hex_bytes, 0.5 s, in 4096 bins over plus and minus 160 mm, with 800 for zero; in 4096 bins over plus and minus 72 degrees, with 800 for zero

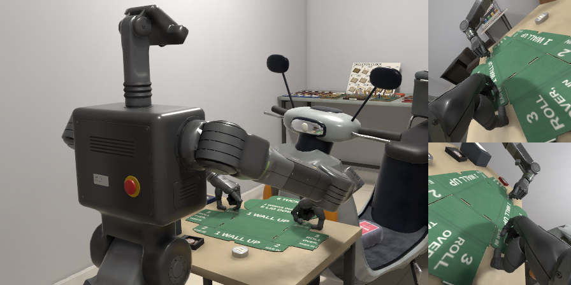R 277 627 1467, -12 99 11, -80 -17 58, 17, tips 17 24 106, 17 69 108, 6 44 74, -10 40 66, -21 39 59. L 33 627 1639, 14 98 -10, -80 18 57, 18, tips 17 -24 106, 17 -69 107, 6 -44 74, -10 -40 66, -22 -39 60. Base. Camera 1407, -1 22 98, 100 4 0

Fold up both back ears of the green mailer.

7F288B7267FD81C7F5D0C80C8008038008008008008008008008008008008008007F776E726800800800D078047F37FA800800800800800800800800800800800800800800800
